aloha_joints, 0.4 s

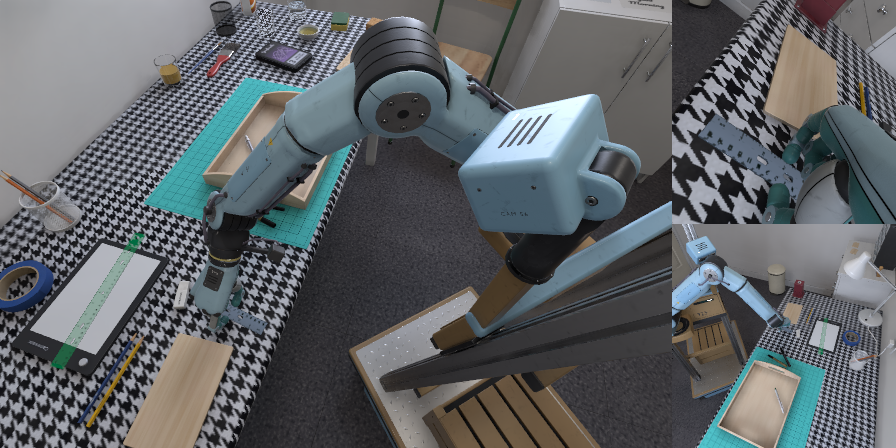R joints -72 48 -11 96 -107 -43 58, 411 560 7, 0 1 -100, -63 78 1, 12, tips 18 28 106, 18 65 109, 6 45 65, -10 42 58, -22 41 52. Torso joints 524. Camera 52 497 729, 52 -27 -81, -46 -89 0
[-1.261, 0.833, -0.184, 1.681, -1.876, -0.743, 1.018, 0.13, 0.018, 0.028, 0.106, 0.018, 0.065, 0.109, 0.006, 0.045, 0.065, -0.010, 0.042, 0.058, -0.022, 0.041, 0.052, 0.524]

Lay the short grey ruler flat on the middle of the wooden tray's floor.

[-1.266, 0.817, -0.192, 1.682, -1.890, -0.752, 1.037, 0.00, 0.017, 0.030, 0.105, 0.018, 0.061, 0.107, 0.006, 0.045, 0.065, -0.010, 0.041, 0.058, -0.021, 0.041, 0.053, 0.524]
